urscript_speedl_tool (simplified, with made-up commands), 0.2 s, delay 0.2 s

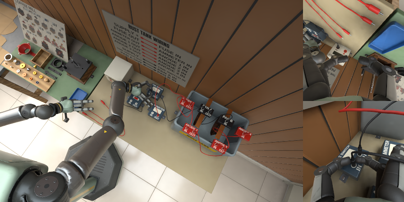R -3 1141 384, 92 40 1, 0 1 -100, 9, tips 0 -15 130, 23 98 133, 0 11 131, -23 102 130. L -444 1077 296, 45 77 45, -89 35 30, 22, tips 0 21 129, 23 -103 129, 0 -19 131, -23 -101 131. Base. Camera 1969, -1 96 27, 100 1 0

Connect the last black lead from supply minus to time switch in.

right: speedl(in_tool([0.000, 0.000, 0.000, 0.00, 0.00, 0.00]), a=5)
right: rq_move(255)
right: set_thumb([0.000, 0.025, -0.019])
right: set_index([0.000, -0.028, 0.026])
right: set_middle([0.000, -0.028, -0.026])
right: set_ring([0.000, -0.025, 0.023])
left: speedl(in_tool([0.000, 0.000, 0.000, 0.00, 0.00, 0.00]), a=5)
left: rq_move(210)
left: set_thumb([0.000, 0.000, 0.000])
left: set_index([0.000, 0.000, 0.000])
left: set_middle([0.000, 0.000, 0.000])
left: set_ring([0.000, 0.000, 0.000])
set_base([0.000, 0.000, 0.00])
